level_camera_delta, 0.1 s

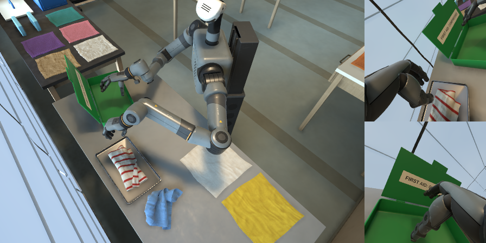R -369 942 921, -38 90 -20, -92 -39 -2, 96, tips 17 -11 123, 28 100 125, 6 105 125, -18 105 121. L -278 897 607, -7 100 1, 99 7 -14, 33, tips 17 -22 123, 26 -71 124, 6 -71 125, -15 -72 121. Base. Camera 1106, 2 80 60, 100 -3 0

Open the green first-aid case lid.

R507512496509486492499t500500500i501504498m500501500r500500500 L527510498500496498500t500500500i500500500m500500500r500499500 B500500500
